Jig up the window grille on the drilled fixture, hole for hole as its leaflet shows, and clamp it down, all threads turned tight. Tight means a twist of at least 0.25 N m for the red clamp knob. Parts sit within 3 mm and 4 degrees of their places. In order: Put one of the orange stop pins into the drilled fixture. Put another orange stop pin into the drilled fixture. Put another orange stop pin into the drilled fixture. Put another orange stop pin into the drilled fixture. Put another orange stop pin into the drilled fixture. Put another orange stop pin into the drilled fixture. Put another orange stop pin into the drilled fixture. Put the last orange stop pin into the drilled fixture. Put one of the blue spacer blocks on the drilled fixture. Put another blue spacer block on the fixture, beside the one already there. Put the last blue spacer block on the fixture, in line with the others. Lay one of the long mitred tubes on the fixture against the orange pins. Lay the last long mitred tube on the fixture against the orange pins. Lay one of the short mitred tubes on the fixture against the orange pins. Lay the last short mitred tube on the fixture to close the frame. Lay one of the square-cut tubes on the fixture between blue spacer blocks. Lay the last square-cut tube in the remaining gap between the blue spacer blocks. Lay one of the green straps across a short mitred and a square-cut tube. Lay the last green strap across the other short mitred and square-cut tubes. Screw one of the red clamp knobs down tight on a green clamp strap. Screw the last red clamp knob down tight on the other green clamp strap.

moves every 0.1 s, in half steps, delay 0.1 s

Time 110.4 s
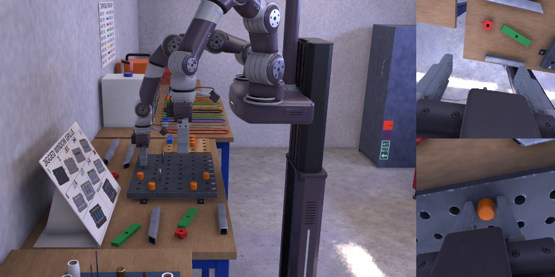C518 R440673693500600500496500600034e471553701 L487610559500600500496500600094e521502593

R502478501
R506460509
R519442529
R535440553500500500506
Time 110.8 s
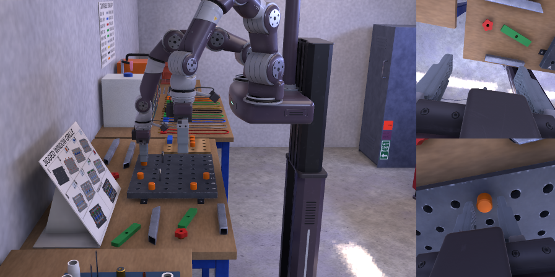C518 R441667694499600500496500600034e471549701 L487610558500600500496500600094e521502593

R551460575
R562482591
R566494596
R566498596
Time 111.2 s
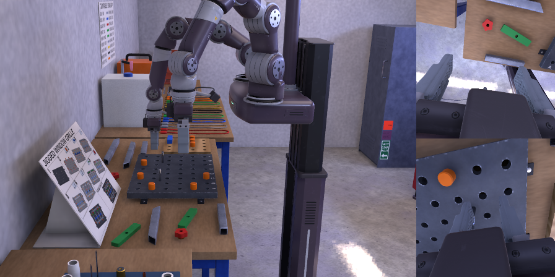C518 R451660710499600500496500600040e474537711 L487610559500600500496500600094e521502593

R566500596
R566500596
R566500596
R564500595
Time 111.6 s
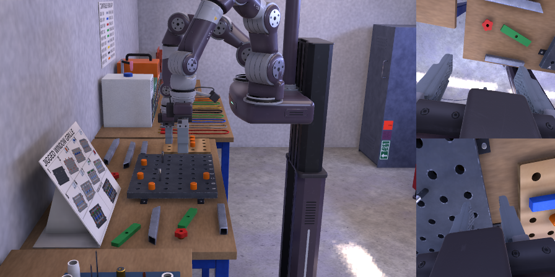C518 R464660731499600500496500600040e477534728 L487610559500600500496500600094e521502593

R564500595
R562498595
R561498600
R557504594
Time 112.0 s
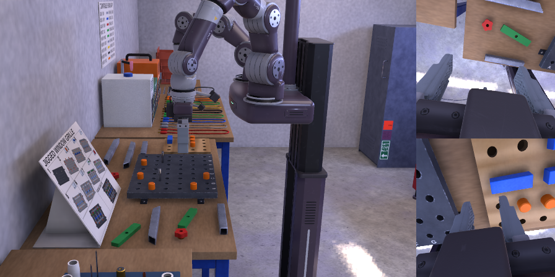C518 R478660751499600500496500600040e483534747 L487610559500600500496500600094e521502593

R548514580
R536520562
R520524537
R507520518
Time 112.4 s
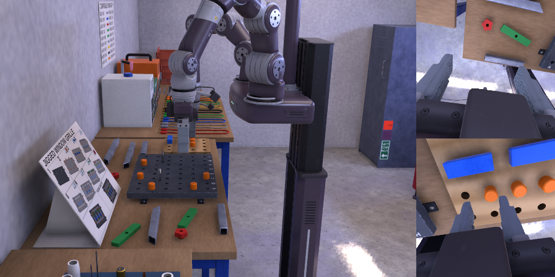C518 R487665766499600500496500600040e495538762 L487610559500600500496500600094e521502593

hold
hold
hold
hold
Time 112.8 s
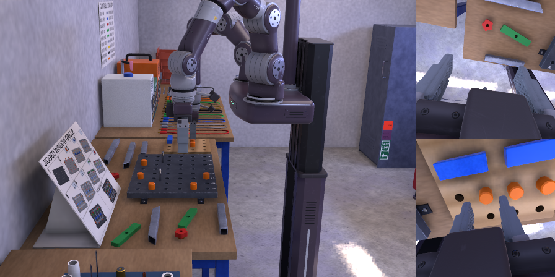C518 R487666767500600500496500600040e495540762 L487610559500600500496500600094e521502593

R502510501
R502520501
R502526501
R500526500
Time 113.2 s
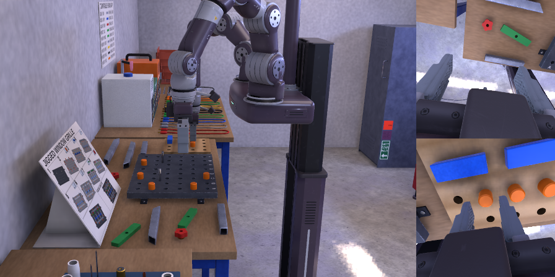C518 R487669767500600500496500600040e495542762 L487610559500600500496500600094e521502593

R501526498
R502522501
R503518500
R502514501
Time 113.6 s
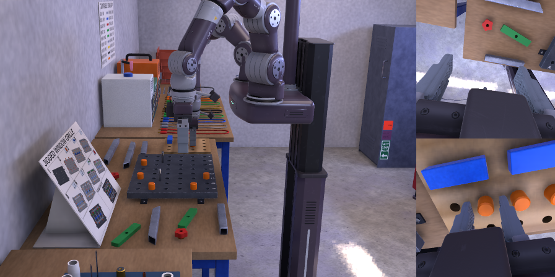C518 R487675767500600500496500600040e495549762 L487610559500600500496500600094e521502593

R500508500
hold
hold
hold
R502498501499500502460
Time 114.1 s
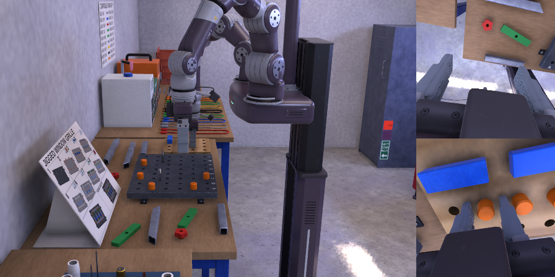C518 R487677767500600500496500600040e495550762 L487610559500600500496500600094e521502593

hold
R503498500500500500500
hold
hold
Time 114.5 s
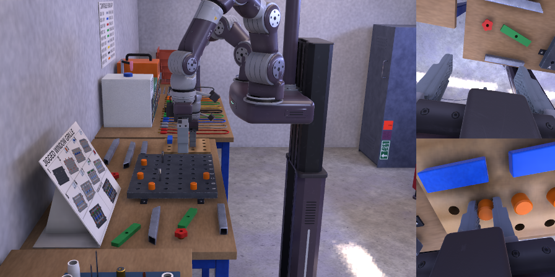C518 R487676767499600500496500600023e495550763 L487610559500600500496500600094e521502593

R503484500
R502468497
R506448482
R511440458
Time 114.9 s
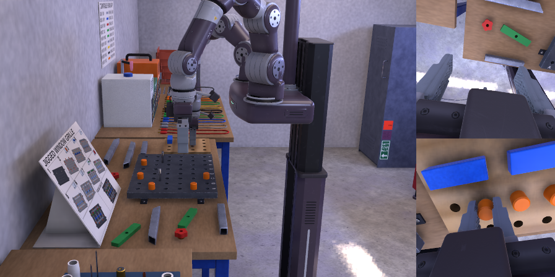C518 R487672767499600500496500600023e495544761 L487610559500600500496500600094e521502593

R518454429
R521478404
R525492392e518494409 Le500498500
R527498393e518498411 Le498498499
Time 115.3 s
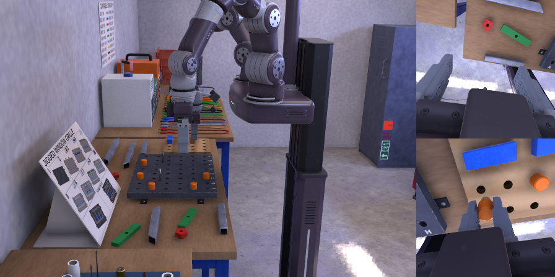C518 R490664753499600501496499600023e499538749 L487610559500600500496500600094e521502593

R527500393e498498419
R527500396e466496428 Le497498500
R527502396
R524502396
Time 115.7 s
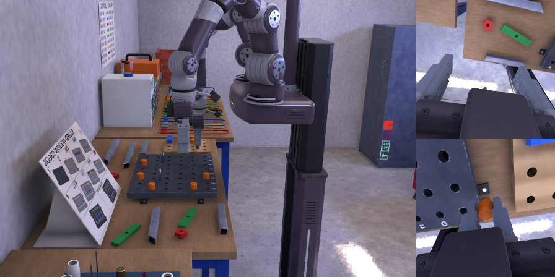C518 R495664730499600501496499600023e500537730 L488610559500600500496500600094e520502593

R524500396
R525498399
R522500409
R517504426
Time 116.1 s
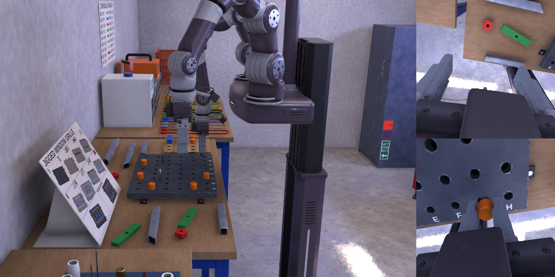C518 R500664708499600501496499600023e498537708 L487610559500600500496500600094e520502593

R508508452
R506510475
R504508491
hold
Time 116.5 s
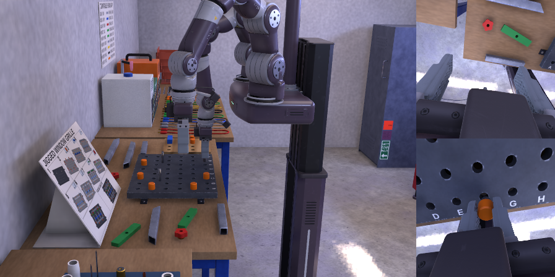C518 R503666696499600500496500600023e501539696 L487610558500600500496500600094e520502593

R502498501
R502498501
hold
R502502501
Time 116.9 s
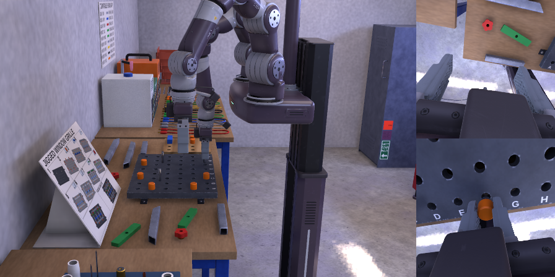C518 R503667696499600500496500600023e501539696 L487610559500600500496500600094e520502593

R500506503
R500510503
R500510500
R502508501
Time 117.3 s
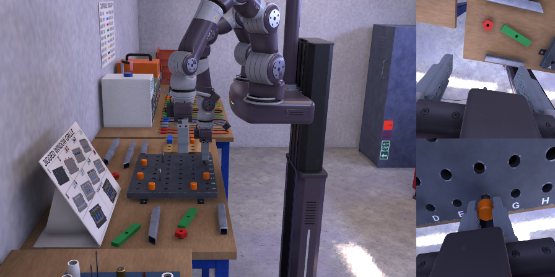C518 R503668696499600500496500600023e500541696 L487610559500600500496500600094e520502593

R502508501
R502510501
R502510501
R502510501
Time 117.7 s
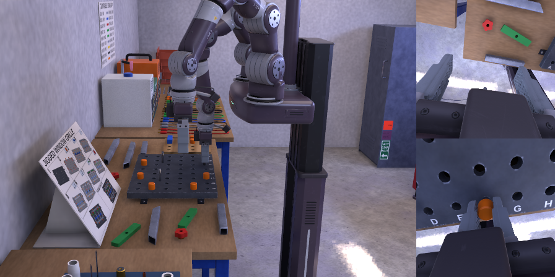C518 R503670696499600500496500600023e500543695 L487610559500600500496500600094e520502593

R500508503
R502508501
R502508501
hold
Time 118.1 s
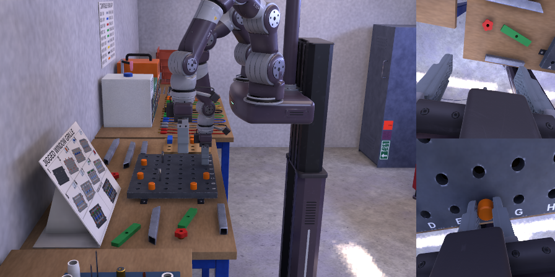C518 R503673696499600500496500600023e499546695 L487610559500600500496500600094e520502593

hold
R502500501500500500511
hold
hold
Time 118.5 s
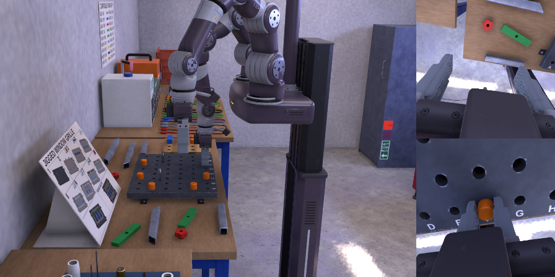C518 R503673696499600500496500600034e499546695 L487610559500600500496500600094e520502593

hold
R500496503
R502484501
R501466506
R498446523
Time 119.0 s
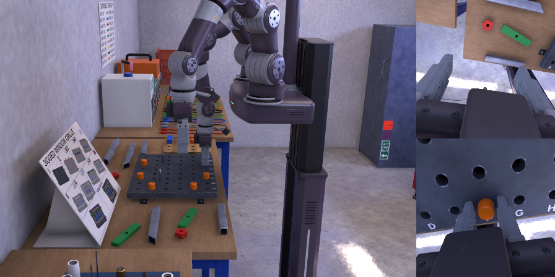C518 R503672696499600500496500600034e499545695 L487610559500600500496500600094e520502593

R494436548500500500506
R490454577
R486478599
R485494608
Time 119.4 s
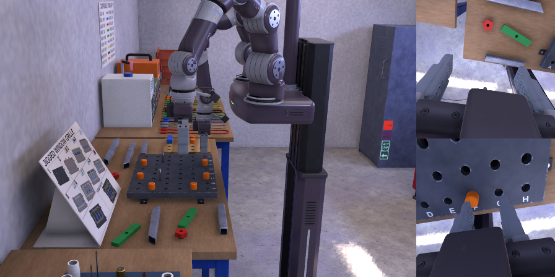C518 R501661705499600499496501600040e499534706 L487610558500600500496500600094e520502593

R484498610
R484500610
R484500610
R482498609
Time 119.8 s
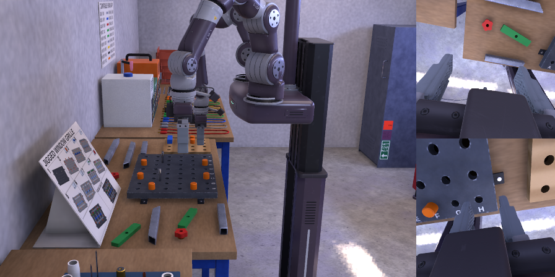C518 R496660728500600499496501600040e499533729 L487610559500600500496500600094e520502593

R482498609e508502580 Le500502500
R482500609e495502588 Le502502501
R480500607
R479498606
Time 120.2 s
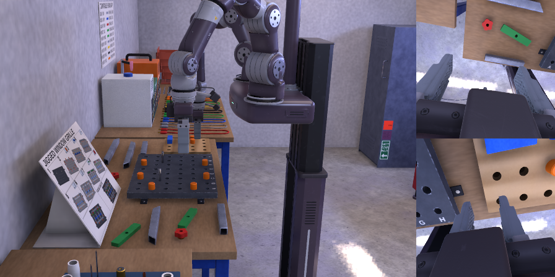C518 R493660751500600500496500600040e498534749 L487610559500600500496500600094e520502593

R481498600
R488502580
R494508555
R496514542
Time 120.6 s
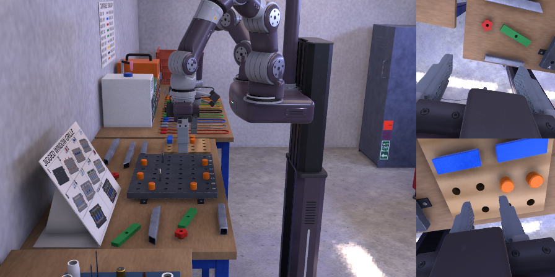C518 R488661771500600500496500600040e501536761 L487610559500600500496500600094e520502593

R495516536
R498518526
R501520516
R501514506
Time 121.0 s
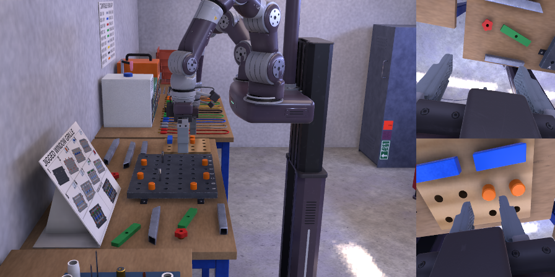C518 R487664779500600500496500600040e502540765 L487610559500600500496500600094e520502593

hold
hold
hold
R503498500
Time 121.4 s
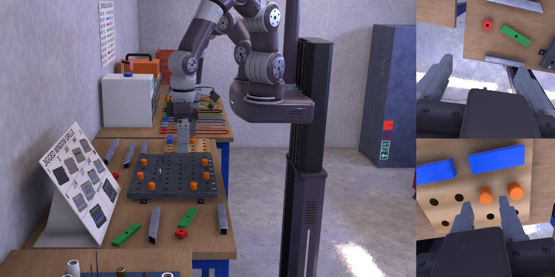C518 R487666779500600500496500600040e501542766 L487610559500600500496500600094e520502593

hold
R503506500
R500516500
R500524500
R502526501
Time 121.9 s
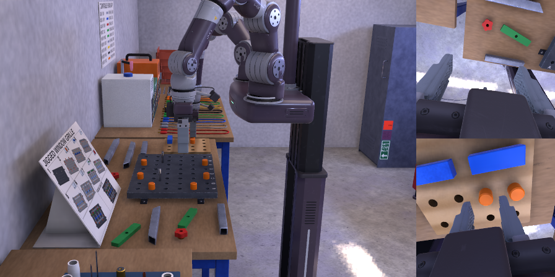C518 R487668779500600500496500600040e501544766 L487610559500600500496500600094e520502593

R503526500
R503522500
R501520498
R501516498
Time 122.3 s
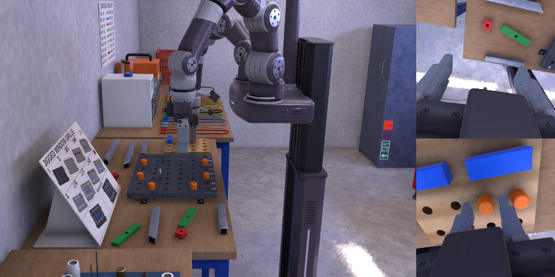C518 R487674780500600500496500600040e500549767 L487610559500600500496500600094e520502593

R502508501
R503502500
hold
hold
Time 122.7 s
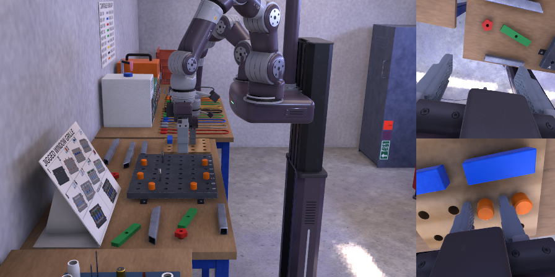C518 R487676780500600500496499600040e500552767 L487610559500600500496500600094e520502593

R503498500500500500460
hold
hold
hold
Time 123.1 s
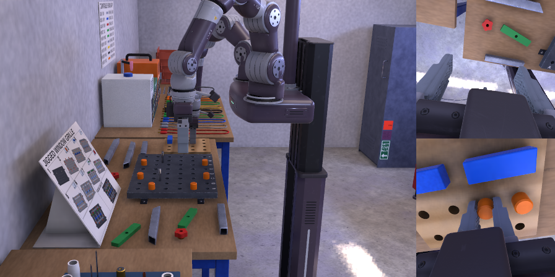C518 R487676780500600500496500600023e500552767 L487610559500600500496500600094e520502593

R500498500
R500486500
R501472498
R496450489
R486432472
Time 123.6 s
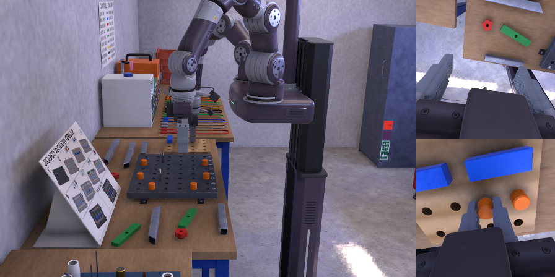C518 R487673779500600501496499600023e500549767 L487610559500600500496500600094e520502593

R469440447
R455464422
R448484412
R444492407
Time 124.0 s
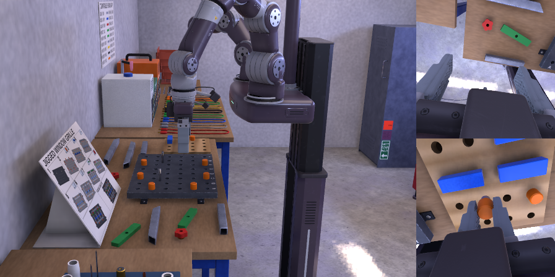C518 R479663767500600501496499600023e496538758 L487610559500600500496500600094e520502593

R444498407
R447500406
R446498405
R446498408
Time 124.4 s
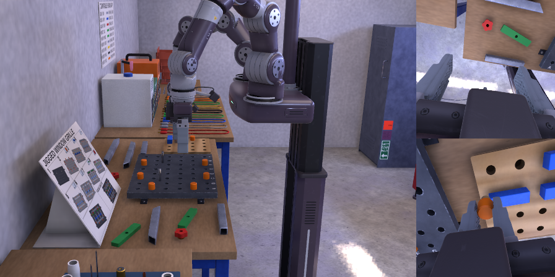C518 R466662744500600501496499600023e485538739 L487610559500600500496500600094e521502593

R444498407
R446500408
R453504418
R459510430
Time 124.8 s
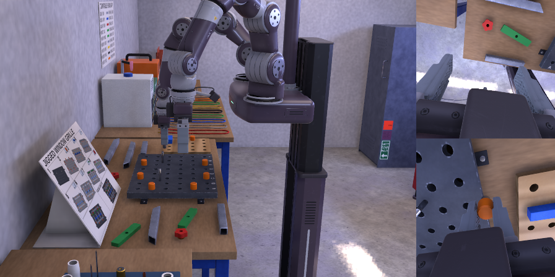C518 R457662727500600501496499600023e481539727 L487610559500600500496500600094e521502593

R472516454
R487518478
R498512493
hold
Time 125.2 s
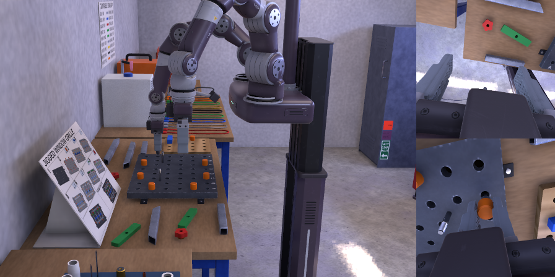C518 R452666718500600500496500600023e478544719 L487610559500600500496500600094e521502593

hold
hold
R502500501
R502504501
R502508501
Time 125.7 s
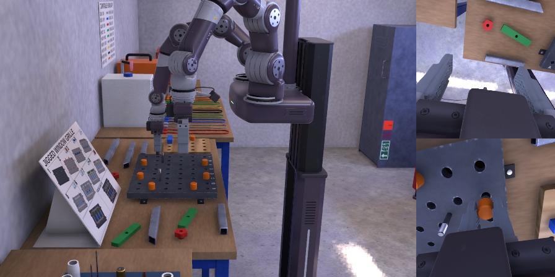C518 R452667718500600500496500600023e478545719 L487610559500600500496500600094e521502593

R502508501
R502508501
R502508501
R502510501
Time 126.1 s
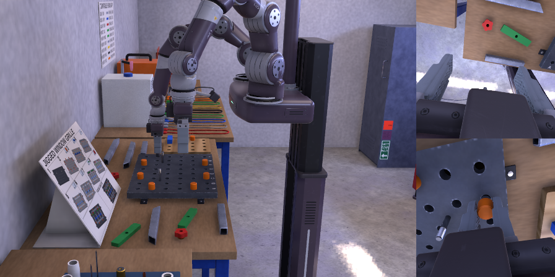C518 R452669718500600500496500600023e477547719 L487610559500600500496500600094e521502593

R502510501
R502510501
R502508501
R502508501
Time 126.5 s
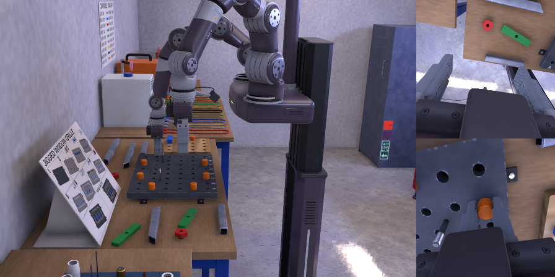C518 R452672718500600500496500600023e477549719 L487610559500600500496500600094e521502593

R502508501
R502506501
hold
hold
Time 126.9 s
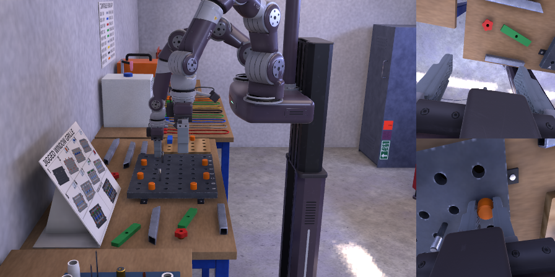C518 R452673719499600500496500600023e477551719 L487610559500600500496500600094e521502593

R503500500500500500511
hold
hold
hold
R502494501
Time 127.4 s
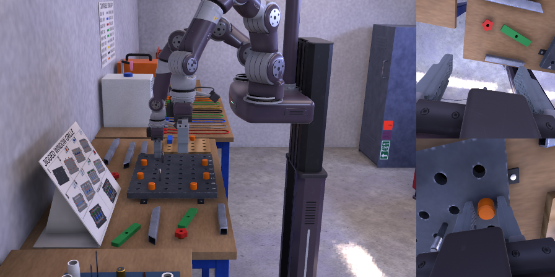C518 R452673718500600500496500600034e477551719 L487610559500600500496500600094e521502593

R502478501
R504458508
R510438520
R522434541500500500506
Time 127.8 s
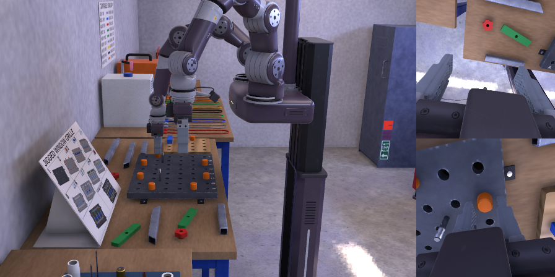C518 R452667719499600500496500600034e478546720 L487610559500600500496500600094e521502593

R536454569
R548478590
R549494598
R549500598
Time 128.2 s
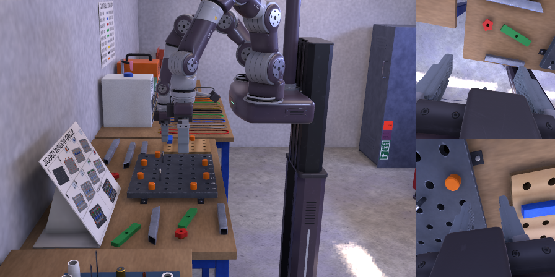C518 R461659737499600500496500600040e484536733 L487610559500600500496500600094e521502593

R550500597
R552500598
R551500600
R551500600
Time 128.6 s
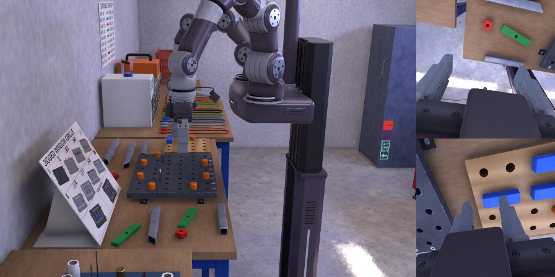C518 R469659755499600500496500600040e489535745 L487610559500600500496500600094e520502593

R551498600
R551500600
R552504598
R548510590
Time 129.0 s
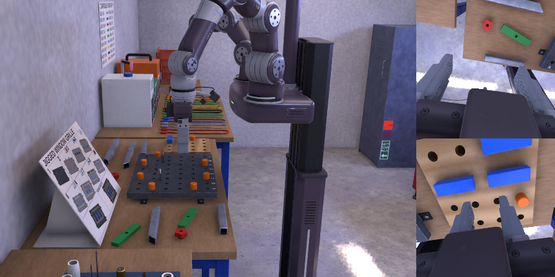C518 R480659779499600500496500600040e500537763 L487610559500600500496500600094e520502593

R540520574
R530528554
R517528530
R508522513
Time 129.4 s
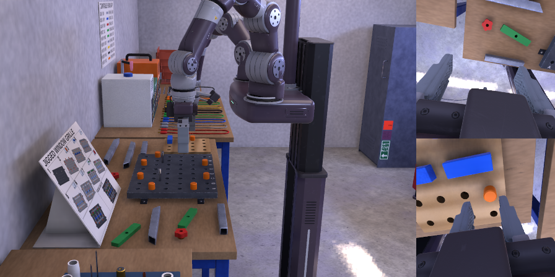C518 R486665791500600500496500600040e504543771 L487610559500600500496500600094e520502593

hold
hold
hold
hold
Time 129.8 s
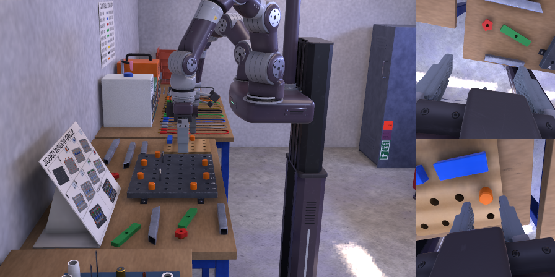C518 R486666792500600501496499600040e504545772 L487610559500600500496500600094e520502593

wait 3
R501498498
hold
hold
R503510500
R502520501
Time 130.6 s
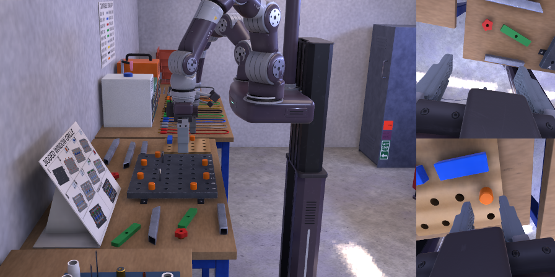C518 R486667792500600501496499600040e504545772 L487610559500600500496500600094e520502593

R502524501
R500526500
R501526498
R501524498
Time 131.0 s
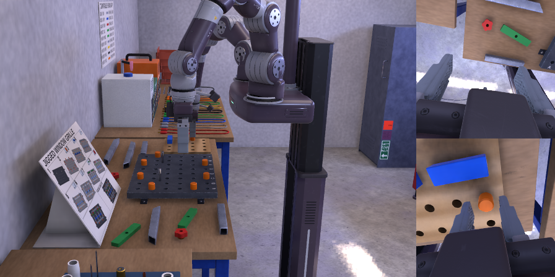C518 R486673792500600500496500600040e503551773 L487610559500600500496500600094e520502593

R503518500
R503514500
hold
R501502498
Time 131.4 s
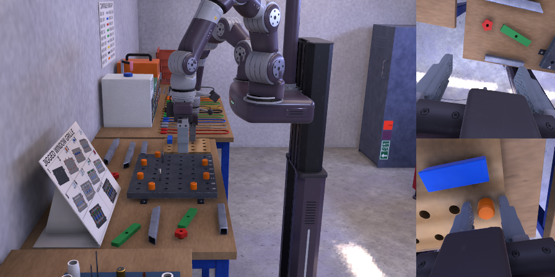C518 R486676792500600500496500600040e503554773 L487610559500600500496500600094e520502593

hold
R503498500500500500460
hold
hold
